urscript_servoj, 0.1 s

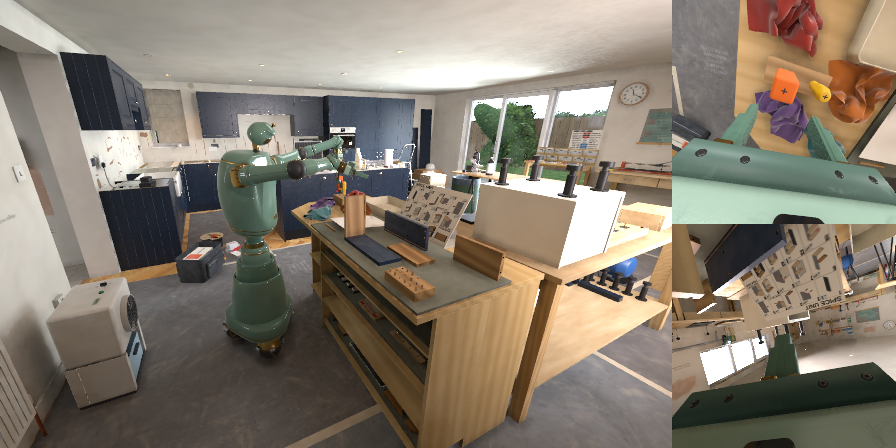R joints 107 21 -94 89 55 -83 -75, 695 -71 1182, 94 -1 -35, 0 100 -1, 0. L joints 114 62 -89 51 138 -137 70, 498 587 1131, 0 -1 -100, 50 -87 1, 70. Torso joints 324. Base. Camera 639 -1613 1431, -7 94 -32, 100 7 -1
servoj([1.8682, 0.3697, -1.6364, 1.5612, 0.9533, -1.4414, -1.3008]) # right
rq_move(255) # right
servoj([1.9980, 1.0780, -1.5507, 0.8835, 2.4141, -2.3953, 1.2249]) # left
rq_move(93) # left
set_torso([0.324])
set_base([0.000, 0.000, 0.0000])

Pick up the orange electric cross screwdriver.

servoj([1.8686, 0.3741, -1.6360, 1.5667, 0.9531, -1.4424, -1.2991]) # right
servoj([2.0012, 1.0828, -1.5522, 0.8963, 2.4169, -2.3968, 1.2341]) # left
set_base([0.004, 0.014, -0.0160])
